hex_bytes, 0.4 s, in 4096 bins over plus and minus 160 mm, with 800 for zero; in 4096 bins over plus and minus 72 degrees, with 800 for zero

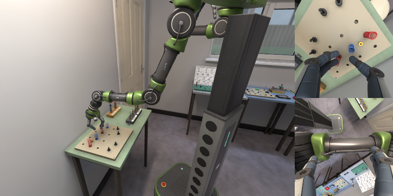R 399 -105 1109, 0 100 0, -63 0 78, 126, tips 0 -75 146, 12 74 147, -12 74 147. L -338 604 776, 11 99 5, -90 12 -42, 25, tips 0 22 146, 12 -20 146, -12 -20 147. Base. Camera 1537, 1 43 90, 100 -2 0

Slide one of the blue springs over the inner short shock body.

8058007FF8008008000008008008008008008008008008008508AE8C3800800800CD3800800800800800800800800800800800800
